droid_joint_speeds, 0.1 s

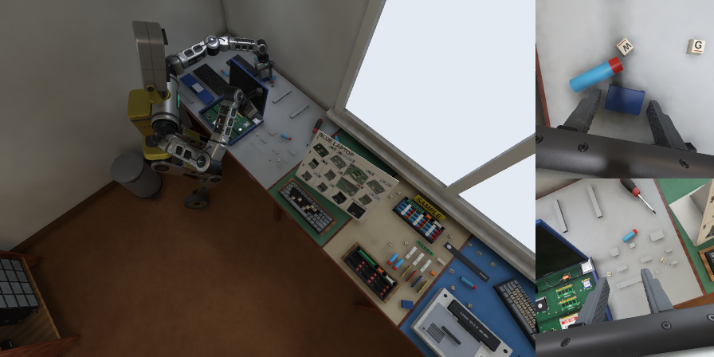R joints 109 45 -73 99 94 -93 32, 490 -169 313, 43 19 -88, 41 -91 0, 44. L joints 90 35 -109 39 117 -74 -73, 599 351 20, 6 -20 -98, -95 -31 0, 62. Torso joints 292. Base. Camera 446 -934 1268, 4 41 -91, 99 -15 -2

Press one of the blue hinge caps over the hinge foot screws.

[0.00, 0.00, 0.00, 0.00, 0.00, 0.00, 0.00, 0.60, 0.00, 0.00, 0.00, 0.00, 0.00, 0.00, 0.00, 0.43, 0.000, 0.000, 0.000, 0.00]
